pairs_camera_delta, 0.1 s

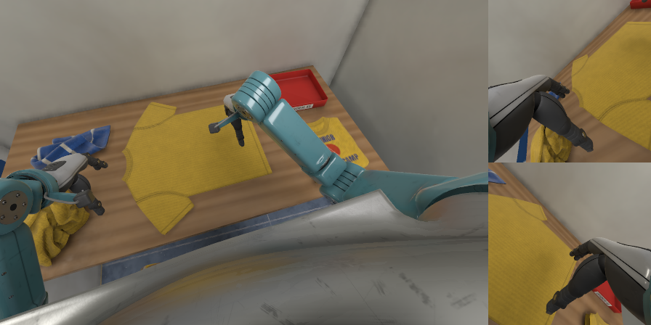R -25 -105 567, 0 48 88, -31 -83 46, 96, tips 15 -12 123, 21 106 124, 4 106 125. L -332 55 453, 0 49 87, 31 83 -46, 96, tips 15 12 123, 21 -106 124, 4 -106 125. Base. Head -18 61. Camera 618, 0 -48 -88

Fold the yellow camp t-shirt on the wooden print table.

R: position x=+0 y=+10 z=+18 rotation rx=+0.1 ry=+0.0 rz=+0.0 | L: position x=-1 y=+12 z=+23 rotation rx=-1.0 ry=+0.4 rz=-0.2 | base forward=+0 left=+0 turn_left=+0.0
